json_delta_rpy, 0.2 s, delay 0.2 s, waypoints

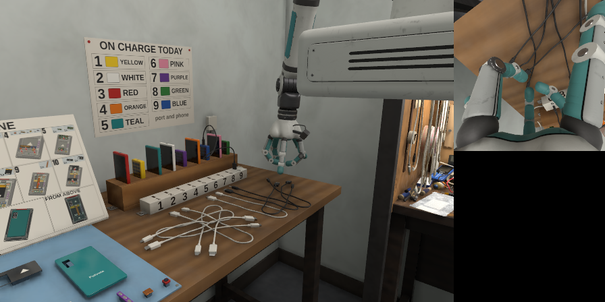R 466 -260 84, 5 4 -100, 98 18 5, 21, tips 0 -18 132, 110 -35 132, 11 15 132, -11 15 132, -113 -37 129. Base. Camera -31 560 354, 65 -72 -23, -74 -67 -1

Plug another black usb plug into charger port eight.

{"arm": {"position": {"x": 14.7, "y": -8.9, "z": 23.4}, "rotation": {"roll": -1.3, "pitch": 0.9, "yaw": 6.5}, "thumb": {"thumb_x": 0.0, "thumb_y": -0.4, "thumb_z": -0.1}, "index": {"index_x": 3.1, "index_y": -1.1, "index_z": -3.2}, "middle": {"middle_x": 0.0, "middle_y": 0.4, "middle_z": -0.3}, "ring": {"ring_x": 0.1, "ring_y": -0.1, "ring_z": -0.1}, "little": {"little_x": -0.1, "little_y": 0.1, "little_z": 0.2}}, "base": {"forward": -0.2, "left": -0.4, "turn_left": 0.0}}
